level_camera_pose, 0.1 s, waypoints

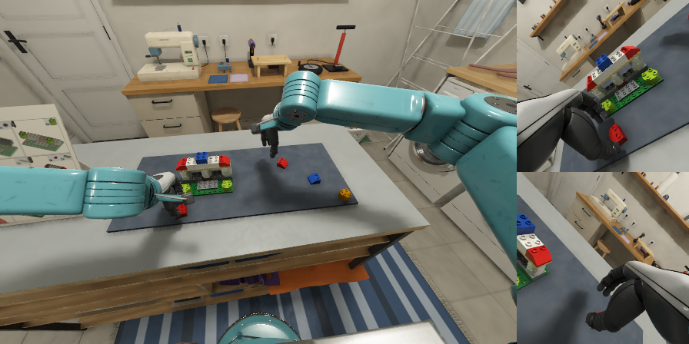R 35 333 411, -1 100 0, -24 -1 97, 42, tips 16 18 124, 23 75 125, 6 76 125. L -219 398 254, 0 100 1, 29 1 -96, 46, tips 15 -16 124, 24 -77 125, 6 -77 126. Base. Head -7 47. Camera 1316, 0 73 68, 100 0 0
R509583353499600500476499597042t500500500i500500500m500500500 L445599313500600501529501404046t500500500i500500500m500500500 B500500500 E500500

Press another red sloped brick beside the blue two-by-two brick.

R521586354500600500477500597042i501500500m501499500 L445599314500600501529501404046 B500499500 E501500
